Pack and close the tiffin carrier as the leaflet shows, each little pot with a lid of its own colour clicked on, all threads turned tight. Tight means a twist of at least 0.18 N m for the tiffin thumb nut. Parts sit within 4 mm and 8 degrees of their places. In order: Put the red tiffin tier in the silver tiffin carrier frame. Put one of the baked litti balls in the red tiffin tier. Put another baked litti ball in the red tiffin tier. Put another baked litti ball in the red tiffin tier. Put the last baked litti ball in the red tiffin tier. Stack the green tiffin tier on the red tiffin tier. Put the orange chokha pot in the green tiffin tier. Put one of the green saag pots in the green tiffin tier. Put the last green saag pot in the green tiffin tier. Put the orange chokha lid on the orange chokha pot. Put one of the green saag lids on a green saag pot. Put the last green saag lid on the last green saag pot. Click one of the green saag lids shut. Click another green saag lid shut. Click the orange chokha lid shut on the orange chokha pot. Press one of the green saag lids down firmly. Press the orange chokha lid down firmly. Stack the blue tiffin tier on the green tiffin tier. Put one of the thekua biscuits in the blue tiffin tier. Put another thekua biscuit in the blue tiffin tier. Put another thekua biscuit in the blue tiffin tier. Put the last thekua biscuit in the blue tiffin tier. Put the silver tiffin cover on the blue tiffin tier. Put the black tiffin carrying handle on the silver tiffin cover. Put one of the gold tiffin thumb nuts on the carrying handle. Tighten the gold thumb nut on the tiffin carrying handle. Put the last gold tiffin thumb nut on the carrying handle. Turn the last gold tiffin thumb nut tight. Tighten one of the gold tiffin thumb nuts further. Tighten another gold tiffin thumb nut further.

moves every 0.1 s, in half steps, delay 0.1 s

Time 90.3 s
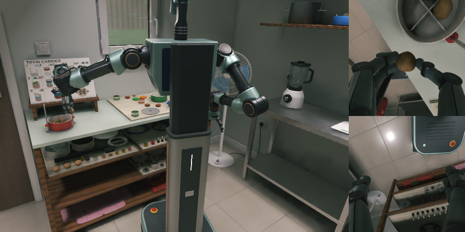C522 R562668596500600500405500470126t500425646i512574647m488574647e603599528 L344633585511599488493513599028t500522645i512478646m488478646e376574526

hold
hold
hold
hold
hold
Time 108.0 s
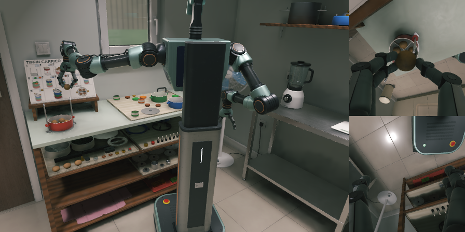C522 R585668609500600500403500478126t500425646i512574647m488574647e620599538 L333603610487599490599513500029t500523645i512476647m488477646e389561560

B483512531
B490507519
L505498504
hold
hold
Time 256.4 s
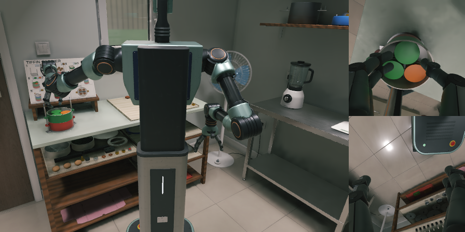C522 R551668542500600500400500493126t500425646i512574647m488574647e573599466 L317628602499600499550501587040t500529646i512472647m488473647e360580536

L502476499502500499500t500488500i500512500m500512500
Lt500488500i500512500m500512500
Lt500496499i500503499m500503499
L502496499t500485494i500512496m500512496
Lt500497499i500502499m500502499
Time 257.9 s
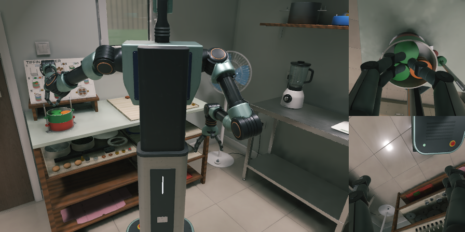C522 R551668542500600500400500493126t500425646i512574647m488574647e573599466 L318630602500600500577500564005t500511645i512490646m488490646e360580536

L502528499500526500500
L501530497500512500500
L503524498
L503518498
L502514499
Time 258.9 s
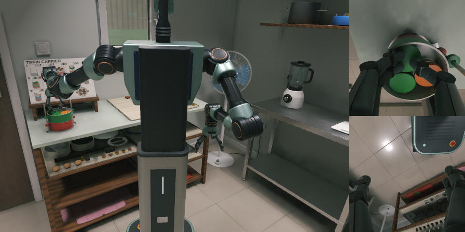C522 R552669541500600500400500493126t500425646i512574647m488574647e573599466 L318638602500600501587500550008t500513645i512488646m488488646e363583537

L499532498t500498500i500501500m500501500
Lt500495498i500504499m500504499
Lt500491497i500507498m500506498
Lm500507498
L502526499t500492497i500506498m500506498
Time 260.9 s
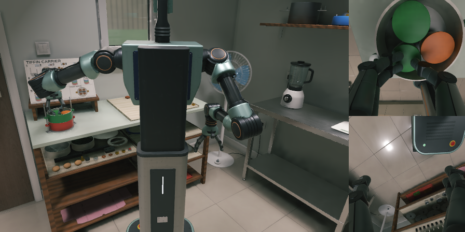C522 R551668542500600500400500493126t500425646i512574647m488574647e573599466 L324638588500600501587500550012t500515645i512486646m488486646e353575514

L501528497
L500530500
L500530500t500497499i500503499m500502499
Lt500492497i500506498m500506498
L499530498t500487495i500510497m500510497
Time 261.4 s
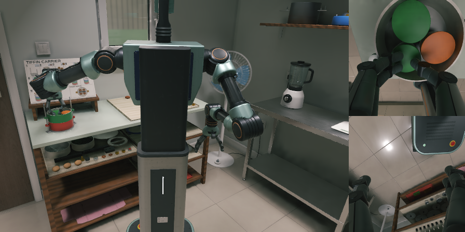C522 R552669541499600500400500493126t500425646i512574647m488574647e573599466 L325638588499600501587500550012t500515644i512486645m488486645e354576514

Lt500485494i500512496m500512496
Lt500486494
L502524499t500495499i500504500m500504500
L504524500t500501502i500499502m500499502
Lt500504503i500497503m500497503
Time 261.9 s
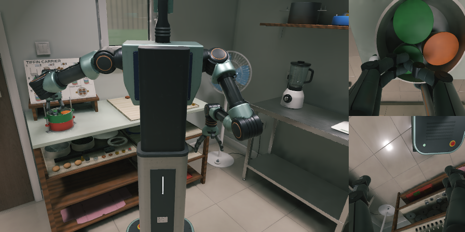C522 R552668541500600500400500493126t500425646i512574647m488574647e573599466 L324640587499600501587500550000t500503640i512495642m488495641e354577514

L503526501t500506503i500495503m500496503
L503526501t500508504i500494504m500495504
Lt500509504m500494504
Lt500509505i500493504m500493504
L503522501t500509505i500492504
L503504501m500492504
L503488501t500509505
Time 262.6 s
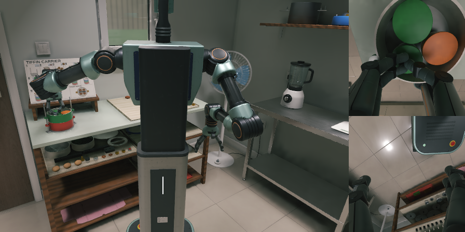C522 R552669541500600500400500493126t500425646i512574647m488574647e573599466 L324639588499600501587500550000t500504640i512495642m488494642e354577514

L500480500t500508503m500494503
L503474501
L512474509t500503501i500498501m500498501
L521478523
L532488541
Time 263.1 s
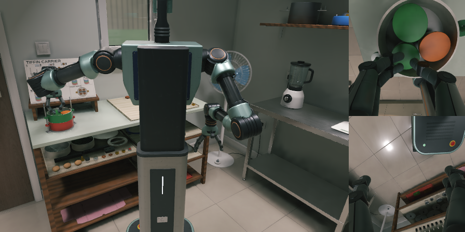C522 R551668542500600500400500493126t500425646i512574647m488574647e573599466 L325635589500600500587500550010t500514645i512487646m488487646e353574514

L541500552
L536510544
L524516528
L512518512
L503516501
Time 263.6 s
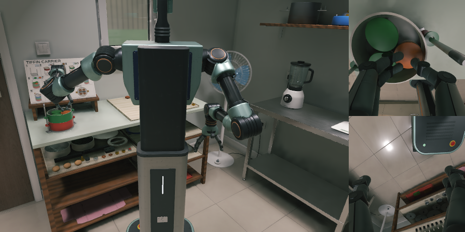C522 R551668542500600500400500493126t500425646i512574647m488574647e573599466 L333636600501600500587500550012t500515646i512486647m488486647e361586526

L501514497
L502516499
L502522499
L502526499i500499500
L501530497
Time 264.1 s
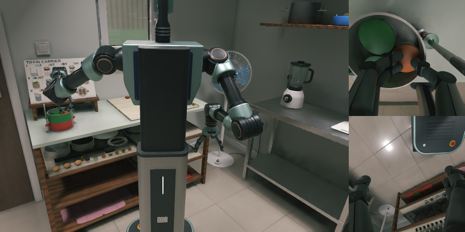C522 R552668541500600500400500493126t500425646i512574647m488574647e573599466 L333638600500600501587500550012t500515645i512486646m488486646e361587526

hold
L499532498
Lt500498500i500501500m500501500
Lt500495498i500504499m500504499
Lt500491497i500507498m500507498
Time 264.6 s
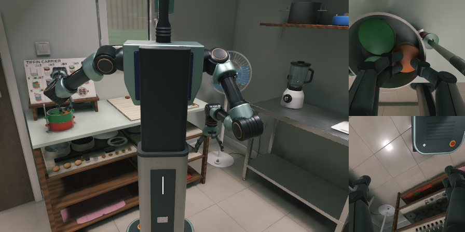C522 R552669541499600500400499493126t500425646i512574647m488574647e573599466 L333638600500600501587500550012t500515645i512486646m488485646e361587526

L499526498t500489496i500509498m500508498
L501510497t500488495i500509497m500509497
L504490500t500493497
L503478501t500510505i500492504m500493504
L502472499500502500500t500512505i500491504m500492504
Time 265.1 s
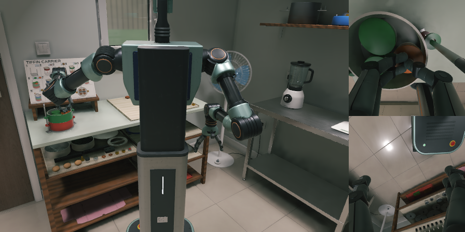C522 R551668542500600500400500493126t500425646i512574647m488574647e573599466 L333639600500600500587500550000t500504640i512494643m488493643e361587526

L503478498500508500500i500493503
hold
hold
hold
L502492499500512500500
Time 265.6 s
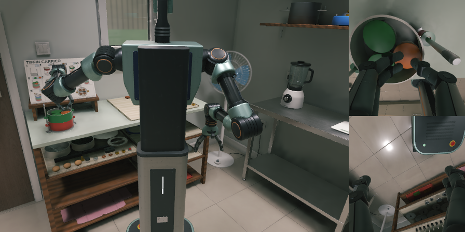C522 R551668542500600500400500493126t500425646i512574647m488574647e573599466 L333635600500600500588500547012t500515645i512486647m488486647e360585526

L502486499500526500500
L501486497500544500500
L501492497500560500500
L501494497501572502500
L501496497501580502500
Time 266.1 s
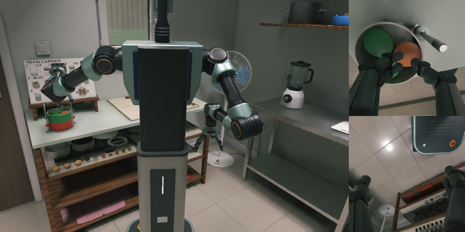C522 R551668542500600500400500493126t500425646i512574647m488574647e573599466 L333633600500600500598500517013t500515645i512486647m488486647e360584526

L501498497500582500500
L501500497500582500500
L501504497500578500500
L501508497500570500500
L502514496500552500500
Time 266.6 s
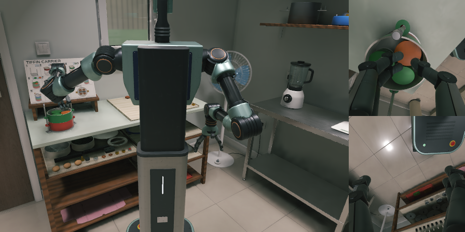C522 R551668542500600500400500493126t500425646i512574647m488574647e573599466 L333633600500600500584500445013t500515645i512486647m488486647e359584525

L502518496500536500500
L502518499500518500500
L502516499
L502514499
L502514499
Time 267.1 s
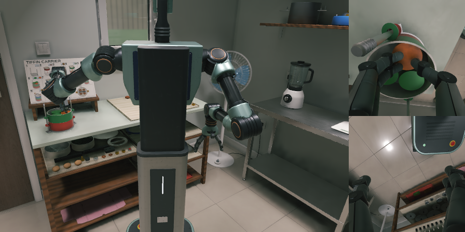C522 R551668542500600500400500493126t500425646i512574647m488574647e573599466 L333638599500600500564500423013t500515645i512486647m488486647e361586525

L502522499
L502528499
L502532499t500500501
L502538499
Li500499501
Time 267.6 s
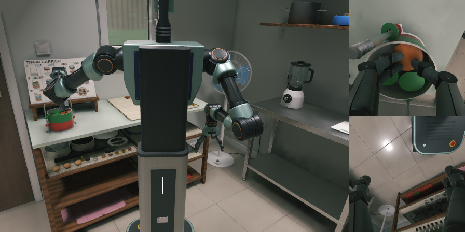C522 R552669541499600500400499493126t500425646i512574647m488574647e573599466 L333638599499600501564501423012t500515645i512486646m488485646e361587526

L500538500
Lt500501502
Lm500501501
L500534500t500504502i500497501m500498501
L500518500
L500498500t500505502i500497501
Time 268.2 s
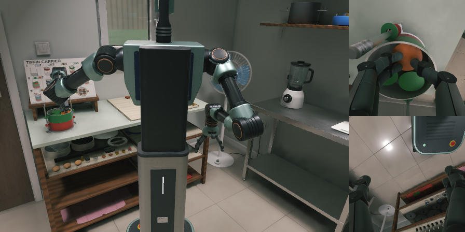C522 R552669541499600500400499493126t500425646i512574647m488574647e573599466 L333638599499600501564501423012t500515645i512485646m488485646e361587526

L500488500t500506502i500496501m500498501
L501480497500498500500t500505502
L496478486501488502500t500501500i500500499
L487482475501472502500t500498499i500501500
L473490460500454500500
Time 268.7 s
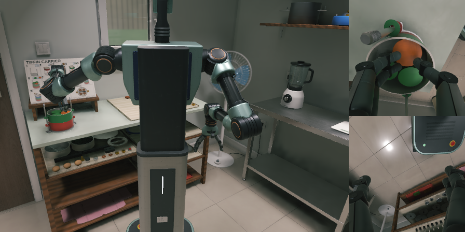C522 R551668542500600500400500493126t500425646i512574647m488574647e573599466 L332635598500600500569500428020t500520647i512482647m488483647e359584524

L466498451500444500500i500501500m500500499
L471506457500450500500
L481510469502464499500
L491512485500482500500
L499514494500494500500
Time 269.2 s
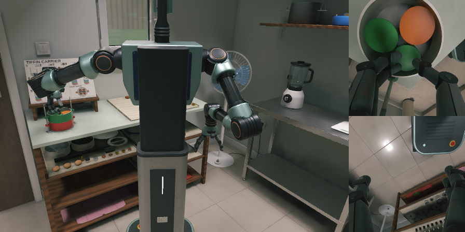C522 R551668542500600500400500493126t500425646i512574647m488574647e573599466 L324637588500600500592500462018t500518646i512483647m488484646e353574514

L503516498
L502516499
L502522499
L500528500
L500532500
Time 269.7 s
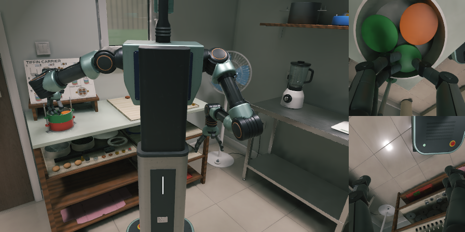C522 R552669541500600500400500493126t500425646i512574647m488574647e573599466 L324638588499600501593501463017t500517645i512483646m488483646e354576514

L500534500
Lt500497499i500503499m500503499
Lt500493498i500506499m500506499
Lt500488496i500510497m500509497
Lt500484494i500513496m500512496
L497532499t500485494i500513496
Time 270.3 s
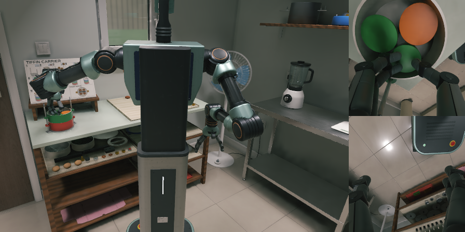C522 R552669541499600500400499493126t500425646i512574647m488574647e573599466 L325639588499600501593501463013t500515644i512483645m488487645e354576514

L502526499t500493497
L507504496t500502501i500501502m500497502
L507486496t500511505i500493505m500490505
R500498500 L503476498t500516506i500488505m500486505
L502474499497498502500t500515505i500489503
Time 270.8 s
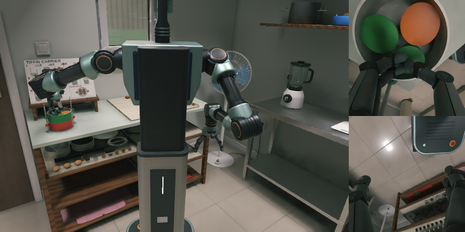C522 R551668542500600500400500493126t500425646i512574647m488574647e573599466 L324639588500600500593500463000t500506641i512491643m488492643e353575514

L503478501482482509500
L503484505466466518500t500504501
L507490508471468518500
L508494505485484509500
hold
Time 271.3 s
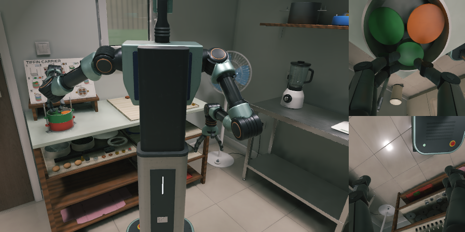C522 R551668542500600500400500493126t500425646i512574647m488574647e573599466 L324634588492598483598504480023t500521645i512481646m488481646e359584525

hold
L501496497t500501500i500499500m500498500
Lt500509500i500490500m500490500
Lt500518500i500482500m500482500
Lm500484500
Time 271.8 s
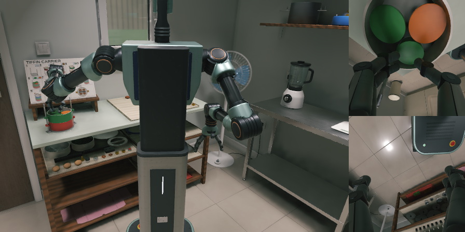C522 R551668542500600500400500493126t500425646i512574647m488574647e573599466 L324634588492598480598505482033t500525646i512476646m488476646e360585527

hold
hold
hold
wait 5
L503500498
hold
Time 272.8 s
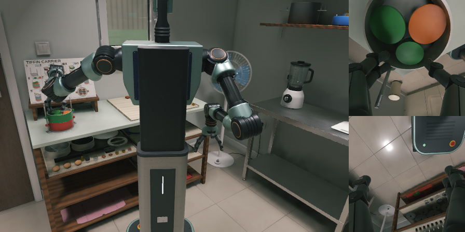C522 R551668542500600500400500493126t500425646i512574647m488574647e573599466 L324634588492598480598505482059t500539645i512463646m488463646e360585527

L502498499
hold
L502500499
L505510497
L509518495
L507520496
L505520497
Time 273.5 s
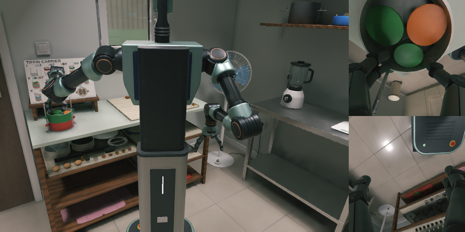C522 R551668542500600500400500493126t500425646i512574647m488574647e573599466 L325637588492598480598505482059t500539645i512463646m488463646e361586526

L503518498
L503514498499500503500
L503506498
L502502496500500500500t500502500
L502500496
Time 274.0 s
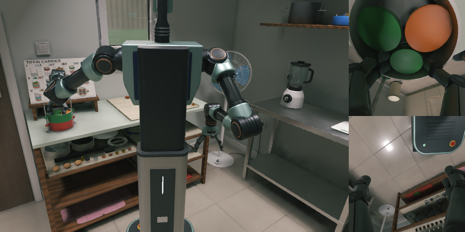C522 R551668542500600500400500493126t500425646i512574647m488574647e573599466 L325641588491598480598505482058t500537645i512463646m488463646e362588526

Lt500503500
Lt500496500i500505500m500505500
hold
hold
Li500501500m500502500
Lt500494499i500504499m500505499
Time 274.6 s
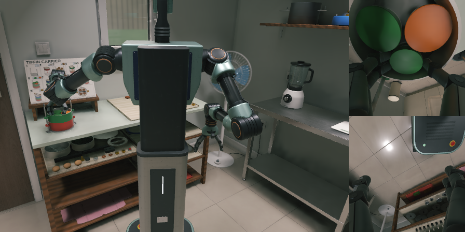C522 R551668542500600500400500493126t500425646i512574647m488574647e573599466 L326641588491598480598505482053t500535645i512465646m488465646e362588526

Lt500490498i500507499m500508499
hold
L502496499t500490498i500508499m500509499
L502494499
L502492499
L502492499
hold
L502494499
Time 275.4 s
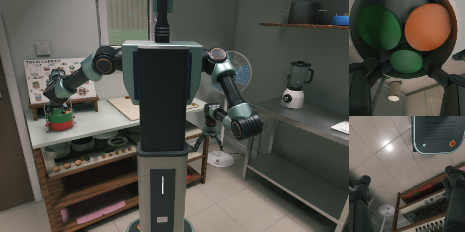C522 R551668542500600500400500493126t500425646i512574647m488574647e573599466 L326640588491598480598505482052t500535645i512465646m488466646e361587526

hold
hold
hold
L500500500495500503500
L498500501490500506500
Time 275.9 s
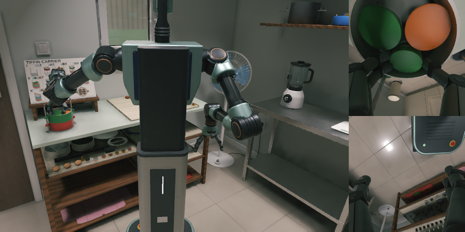C522 R551668542500600500400500493126t500425646i512574647m488574647e573599466 L325640588490597479598506481051t500534645i512465646m488468646e362588527

L499500503488500507500i500509499m500504500
L499500503488500507500
L500502500
L501504497
L501502497
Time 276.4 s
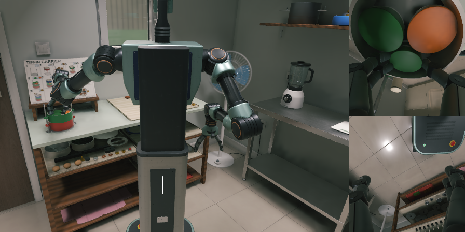C522 R551668542500600500400500493126t500425646i512574647m488574647e573599466 L325641588486595471598509481050t500534645i512465647m488468646e366590533

hold
L501502497500500500500
hold
Lt500493499i500507499m500503500
Lt500498500i500502500m500501500
Lt500501500i500499500m500499500
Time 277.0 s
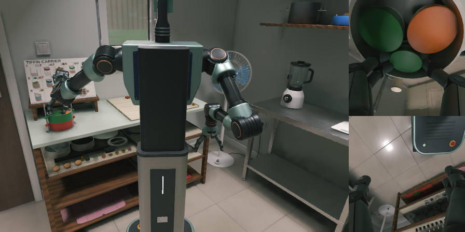C522 R551668542500600500400500493126t500425646i512574647m488574647e573599466 L325641588485595471598509481051t500534645i512465647m488468646e366590533

Lt500502500i500498500m500498500
Lt500503500i500497500m500496500
hold
Li500499500
hold
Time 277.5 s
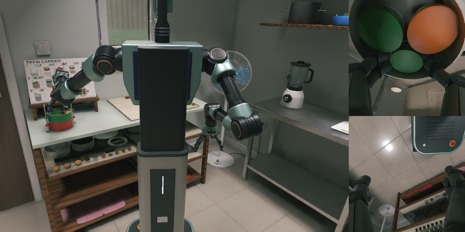C522 R551668542500600500400500493126t500425646i512574647m488574647e573599466 L325641588486595471598509481057t500538645i512462647m488465646e366591533

L502494499
L502482499
L502466499m500498500
L502452499
L502450499
L501466497i500501500
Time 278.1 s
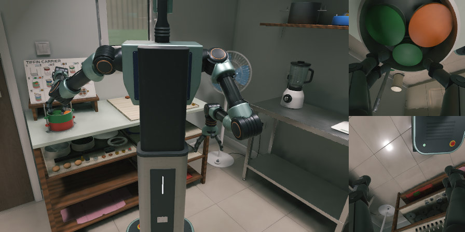C522 R551668542500600500400500493126t500425646i512574647m488574647e573599466 L325634588486595471598509481058t500538645i512462647m488463646e364588532

Lm500500501
hold
Lt500501500
L504498500t500496501i500504500m500504500
L509496506504510495500t500488501i500512500m500512500
L515496514510520489500t500488500i500512499m500512499
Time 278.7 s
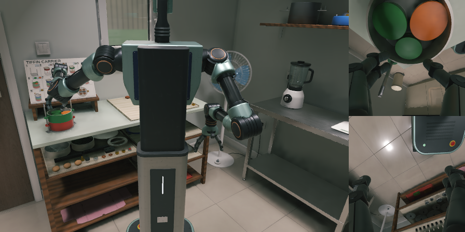C522 R551668542500600500400500493126t500425646i512574647m488574647e573599466 L325631588486595471598509481057t500537645i512463647m488463647e363587532

L522496522516534483500t500487500i500513500m500512500
L527496528520544479500t500495500i500509500m500508500
L528496530523548479500t500490497i500507498m500507498
L528496530522548482500t500496500i500503500m500503500
L522496524518538487500t500493498i500505499m500505499
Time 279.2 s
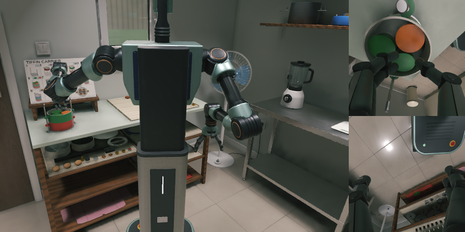C522 R551668542500600500400500493126t500425646i512574647m488574647e573599466 L330631595494599489587500451026t500522645i512479647m488479646e361585528

L517498516514526492500t500484494i500514496m500513496
L510498508t500499500i500501500m500501500
L504498502503504498500t500491497i500508498m500507498
Lt500508504i500495503m500496503
Li500496502m500497502
